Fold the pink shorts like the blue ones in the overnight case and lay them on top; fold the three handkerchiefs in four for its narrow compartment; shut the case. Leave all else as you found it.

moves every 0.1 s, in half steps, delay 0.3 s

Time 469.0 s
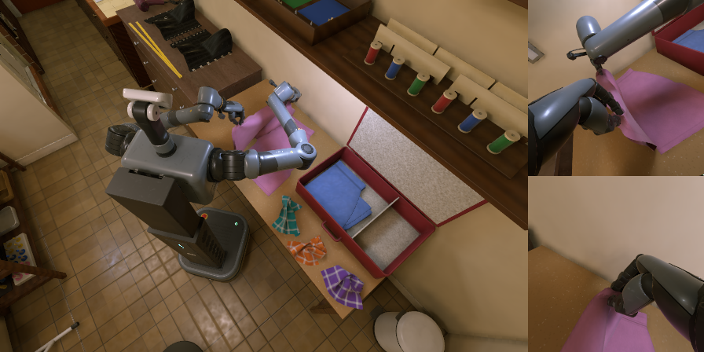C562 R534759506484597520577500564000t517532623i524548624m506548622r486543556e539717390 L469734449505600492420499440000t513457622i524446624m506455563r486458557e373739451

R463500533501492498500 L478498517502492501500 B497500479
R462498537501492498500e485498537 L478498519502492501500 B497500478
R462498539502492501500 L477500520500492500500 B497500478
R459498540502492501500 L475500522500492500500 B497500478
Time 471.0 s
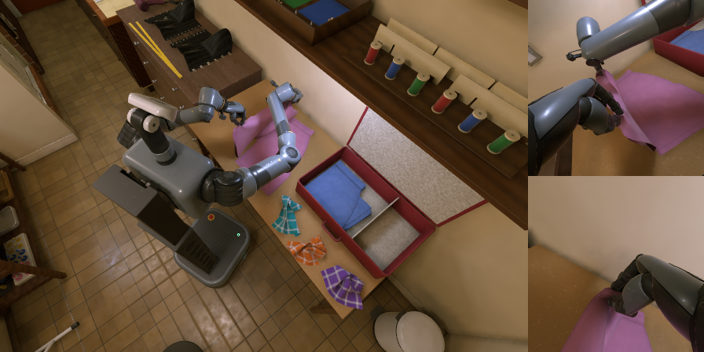C562 R536759505484597520578500563000t517532623i524548624m506548622r486543556e523718388 L471734448505600493419500441000t513457622i524446624m506455563r486458557e379744456

R469498528500494500500 L481500515499494502500 B498500488
R470498525500494500500 L482500513500494500500 B499500489
R475500520500496500500 L485500510 B499500491
R480500519500496500500 L487498509500496500500 B499500494
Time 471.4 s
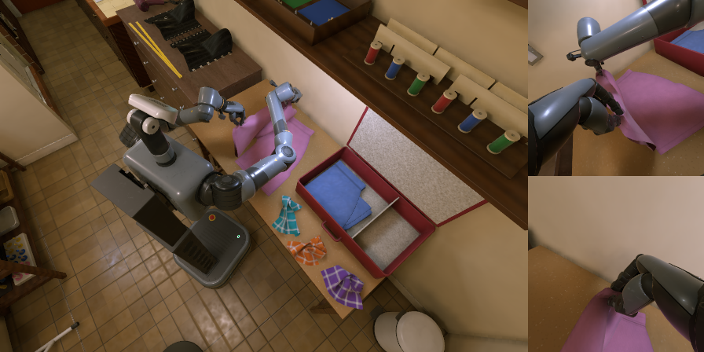C562 R535759505484597520577500564000t517532623i524548624m506548622r486543556e518717389 L470734449505600492419499441000t513457622i524446624m506455563r486458557e379744456

R482500518 L490498507500496500500 B499500495
R484498512500498500500 L490500505500496500500
R487498509 L493500504
R492500506500498500500 L495498503
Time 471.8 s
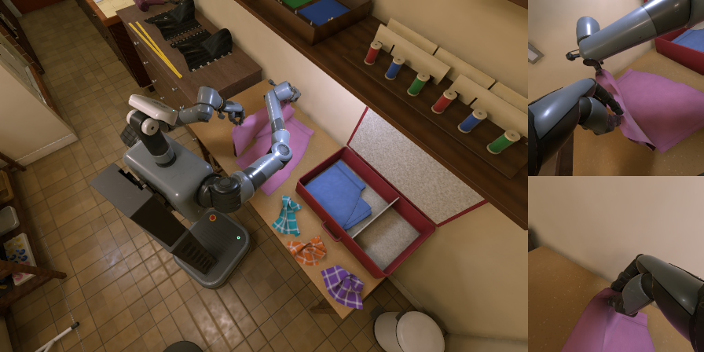C562 R533759507483597520576500565000t517532623i524548624m506548622r486543556e514716390 L469734449505600492420499440000t513457622i524446624m506455563r486458557e379745456

R494500505 L496498501
R495498503 L498500501500498500500
R498498501
hold
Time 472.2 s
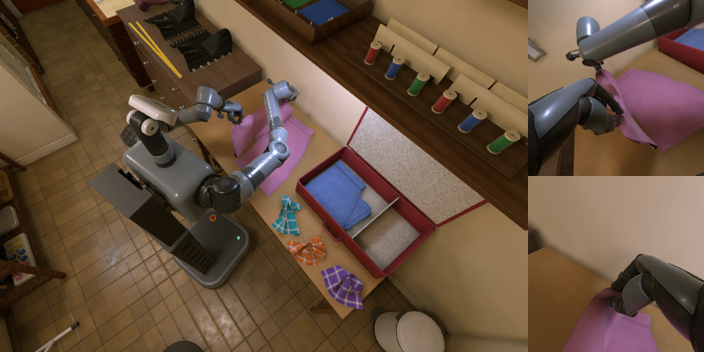C562 R531759508483597519576500565000t517532623i524548624m506548622r486543556e512716392 L468734450505600492421499439000t513457622i524446624m506455563r486458557e378745456

hold
hold
hold
hold
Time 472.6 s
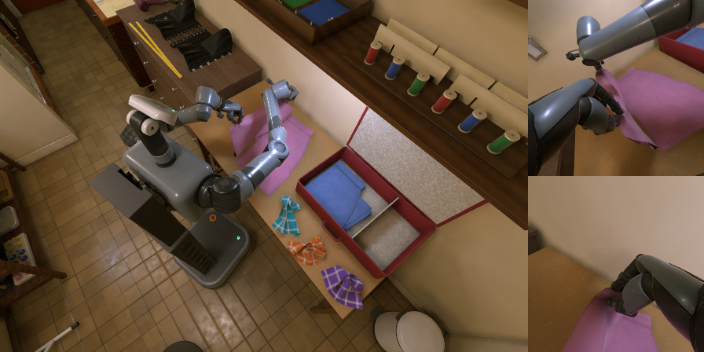C562 R530759509483597519576500565000t517532623i524548624m506548622r486543556e511715392 L467734450505600492421499438000t513457622i524446624m506455563r486458557e378745456

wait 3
R502500499 L503500497
R510502488501500502500 L516504480504502501500
R519504478505500504500 L530508463505504504500
R527504472507500504500 L538510455507506504500
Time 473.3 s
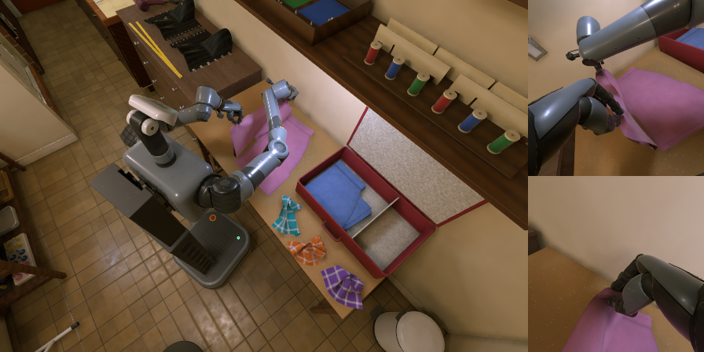C562 R530759509483597519576500566000t517532623i524548624m506548622r486543556e511715392 L467734450505600492421499438000t513457622i524446624m506455563r486458557e377745456

R527504472507500506500 L541512452507506504500
R524504476507500506500 L539512453507506504500
R521506477505500504500 L536512456505504504500
R520510481505500504500 L532516461503504503500
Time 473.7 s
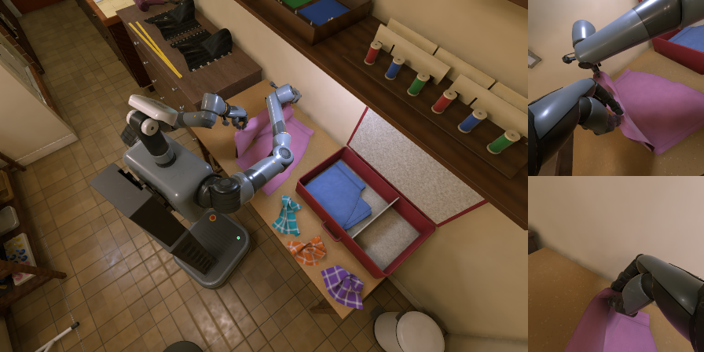C562 R535760504480595523576500565000t517532623i524548624m506548622r486543556e516718387 L474736443503600497419500441000t513457622i524446624m506455563r486458557e384744457

R518512482505500506500 L531522465502504501500
R518514480505500506500 L528524467
R518512480505500504500 L527524466498504499500
R518514480505500504500 L529526465498504499500
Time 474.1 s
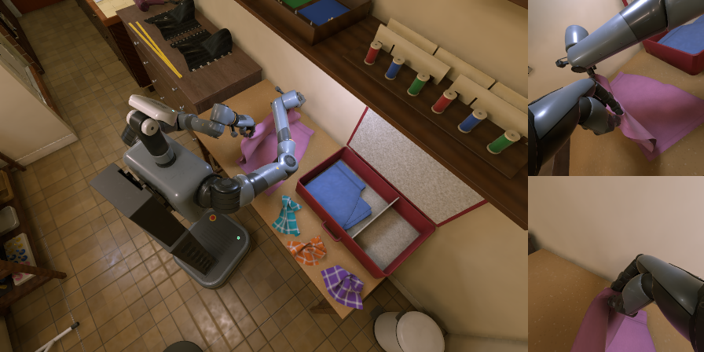C562 R539762500477594527576500565000t517532623i524548624m506548622r486543556e520721381 L482739434499600500418500443000t513457622i524446624m506455563r486458557e394742457

R518514480505500506500 L529526465500504500500
R518514482507500506500 L529524465501504498500
R518514482505500504500 L529526465499504498500e521498492
R520516483505500504500 L526530468500504500500
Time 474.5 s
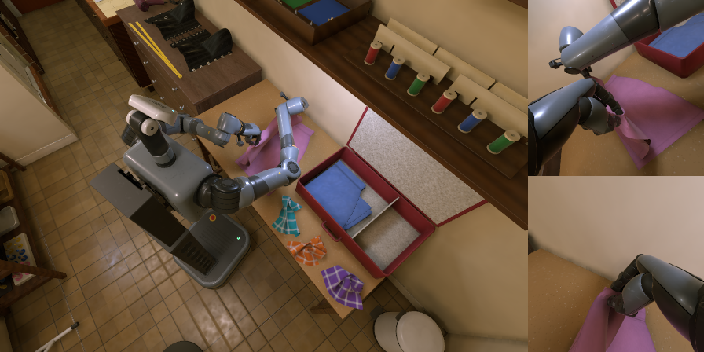C562 R543765496474592530576500565000t516532623i524548624m506548622r486543556e523724375 L489745426499600500416500445000t513457622i524446624m506455563r486458557e400743454

R518522482505500506500 L525536470502504501500
R517522484505500506500e506506479 L525538470502506501500
R517522484505502504500e508506481 L524538467502506501500
R517522484505502504500 L524540467502504501500
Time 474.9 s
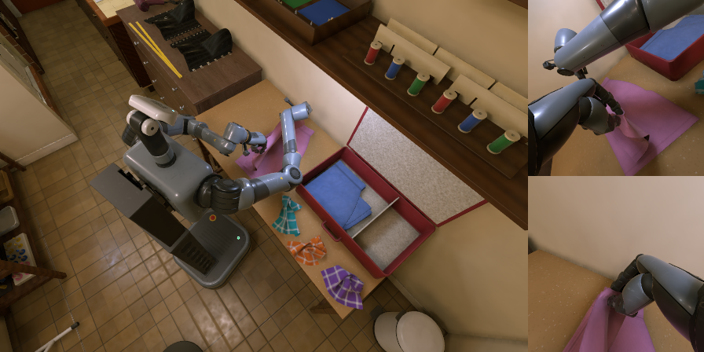C562 R547769492470589534575500566000t516532623i524548624m506548622r486543556e525727370 L495751419499600501415500448000t513456622i524445624m506455563r486458557e405743452

R517522484505500504500 L525540470502504501500
R517522484507500504500 L525540470501506502500
R517524484507500506500 L524540467501506502500
R517526486505500506500 L519542470502504501500
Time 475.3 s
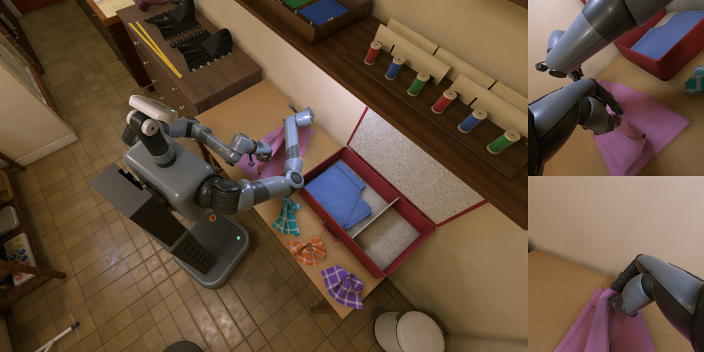C562 R551774488468587537576500565000t516532623i524548624m506548622r486543556e526729366 L501760413498600503413500451000t513456621i524445624m506455563r486458557e409744449

R515528490505500504500 L516548475502504501500
R515532492505500504500 L513552477e506504487
R515530492505500504500 L512552479500502500500e508504488
R515530492505502504500 L513552477502504501500
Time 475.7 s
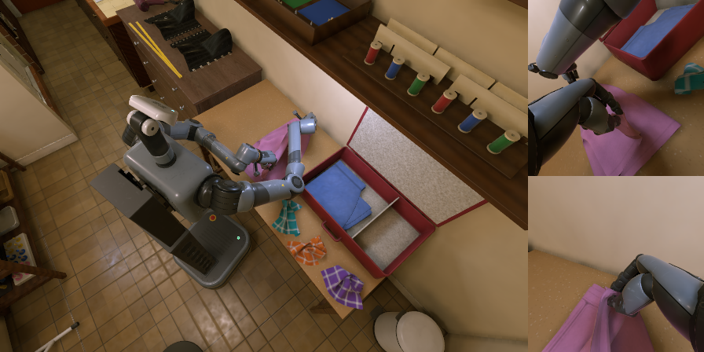C562 R554779485464584541575500566000t516532623i524548624m506548622r486543556e526731363 L506769407497600505411500454000t513456621i524445624m506455563r486458557e413745445

R514530489507502504500 L513550477
R514530489507500506500 L513550477500502500500
R513530491505500506500 L513548477500502500500
R507516498 L506530485
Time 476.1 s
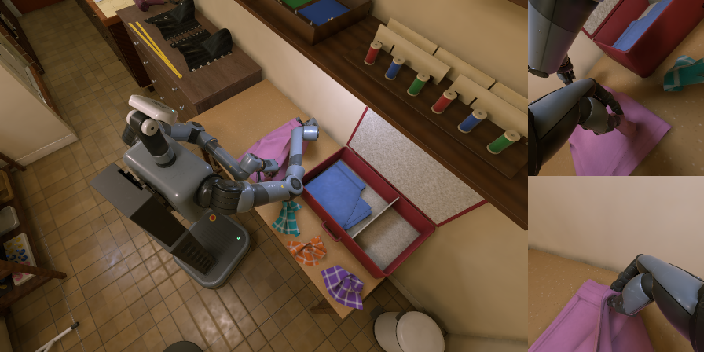C562 R557786482462581544576500565000t516532623i524548624m506548622r486543556e526733362 L510781403496600508411500455000t513456621i524445624m506455563r486458557e415746442

hold
L497500495498502499500i499516493
hold
Rm500489494
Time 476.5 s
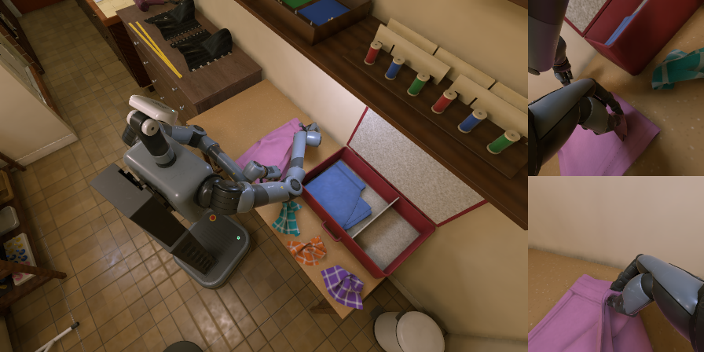C562 R559792480459579546575501566000t516532623i524548624m506548622r486543556e525735362 L513789400496600509410500456000t514456621i524444624m506455563r486458557e417748438

hold
R499496504 L497498497
R490488507499502498500 L490484505496500499500
R481478509497502495500t506533486 L483466514494498498500
R476472510495500494500 L478460517494496500500
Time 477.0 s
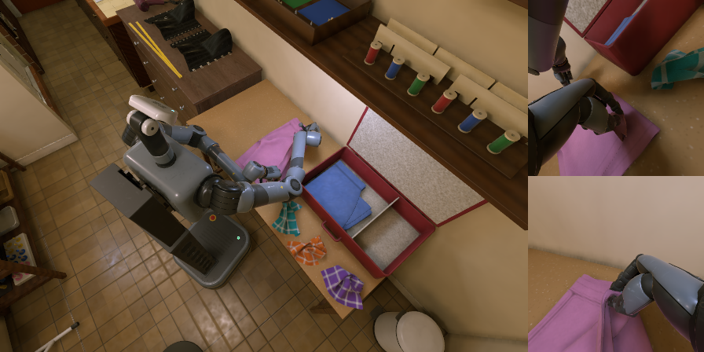C562 R559791480459579546575500566000t515532623i524547624m506547622r486543556e525735362 L513789399497600508410501456000t514455621i524444624m506455563r486458557e417748438

R476474512495500494500 L478460519494496500500e483494522
R477474516495500494500 L474458524
R477474522495500496500 L472456531496496499500
R478474525495500496500 L469456535
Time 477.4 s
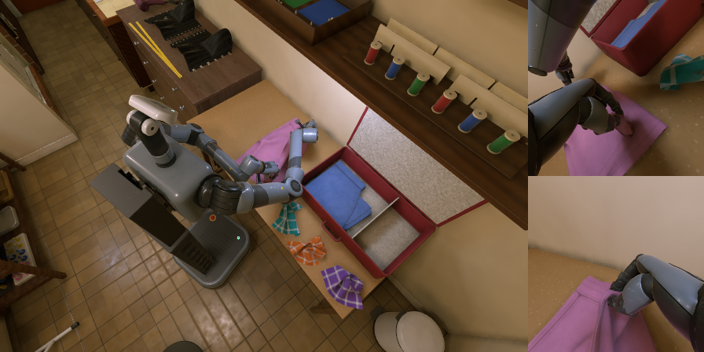C562 R556787482462581544576500565000t516532623i524548624m506548622r486543556e525735360 L509782402497600505411500454000t514455621i524444624m506455563r486458557e414748441

R478472525495500494500 L469456535498496499500
R478472525493500494500 L471456535498496499500
R478474525493500494500 L472456533498496499500
R479474523495500494500 L471456535498496499500
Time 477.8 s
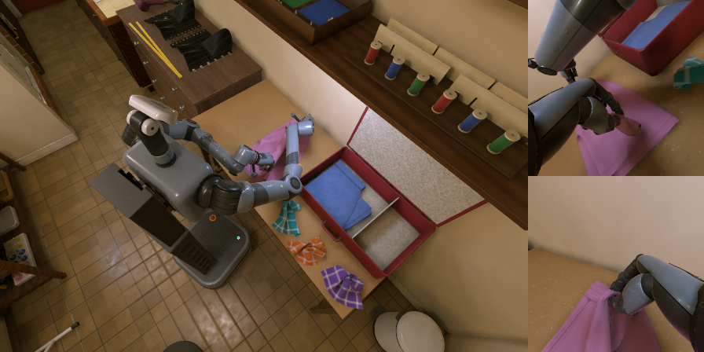C562 R551782486465584541576500565000t516532623i524548624m506548622r486543556e525734363 L503772409499600503412500452000t514455621i524445624m506455563r486458557e408747446

R479474521495502496500 L471456535498496499500
R479472523495500496500 L472456533498496501500
R481474524495500494500 L472458533498496499500
R481476522495500494500 L472460533498498499500e475488520
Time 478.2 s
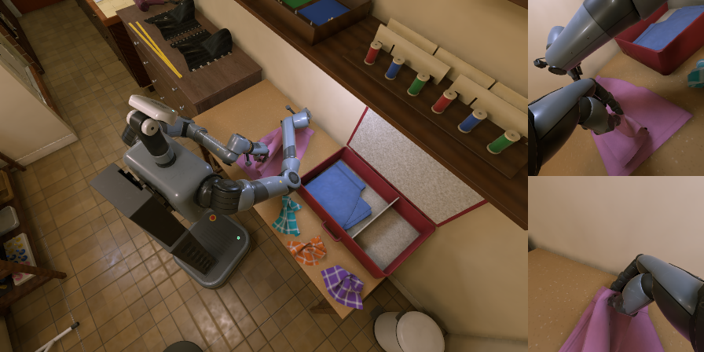C562 R547776491469587537576499565000t516532623i524548624m506548622r486543556e523732368 L496763417500600501414500449000t514456621i524445624m506455563r486458557e402746450

R479476521495500496500 L469460535500498500500
R480476519495500496500e498478522 L470460533500498500500
R480476519495500496500 L470460533499496502500
R482476520495500496500 L472460533
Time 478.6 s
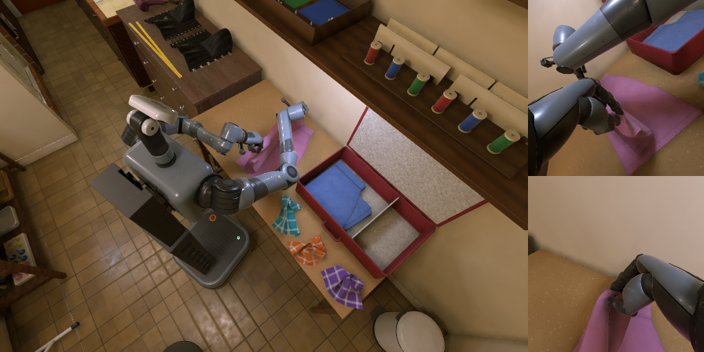C562 R542771496472590534576499565000t516532623i524548624m506548622r486543556e522729373 L490754425500600499415500448000t514456621i524445624m506455563r486458557e397744454

R481478522495500494500 L472460533500498500500
R481476522495500494500 L470462533500498500500
R479476521495500496500 L470462533502496501500
R482476520495500496500 L472460531
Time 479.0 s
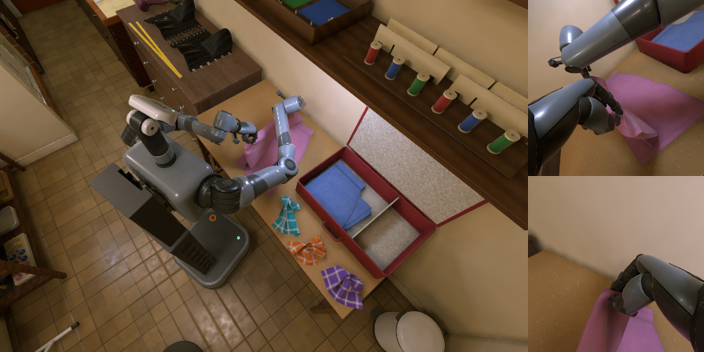C562 R538766500474592530576500565000t516532623i524548624m506548622r486543556e520725379 L483745432500600499416500446000t514456621i524445624m506455563r486458557e392742457

R480476519495500494500 L472462533500498500500
R479480521493500494500 L469470535496496499500
R476482526492500493500 L466480538493492496500
R473484528492500491500 L464484539492492493500
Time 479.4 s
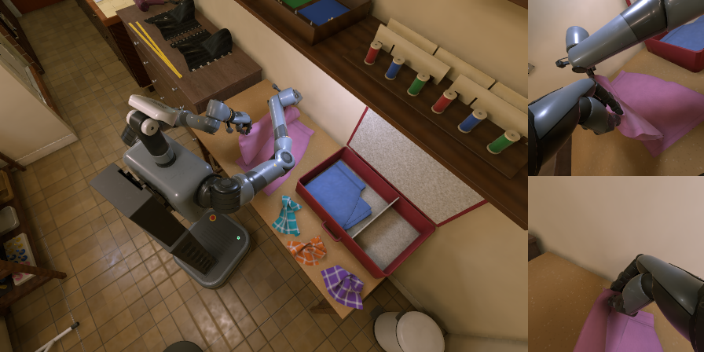C562 R534761505477594527576500565000t516532623i524548624m506548622r486543556e517721385 L476737439501600499417500444000t514456621i524445624m506455563r486458557e388740460

R474484524492500491500 L466484538492494493500
R486490513 L479490521
L494496507498498499500
hold
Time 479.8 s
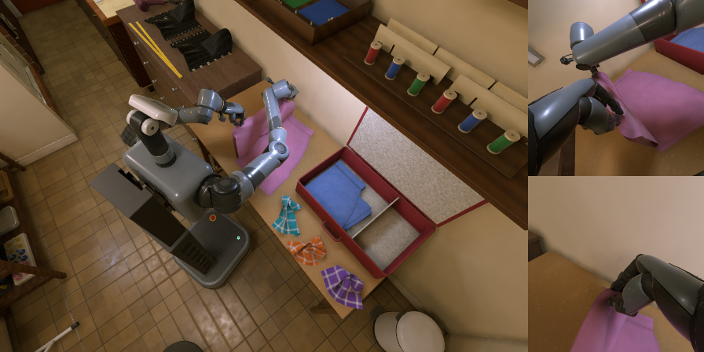C562 R529757510482596521576499566000t516533623i524548624m506548622r486543556e511716392 L469732448504600494420500440000t514456621i524445624m506455563r486458557e380741459

L505500497
hold
hold
R498498501
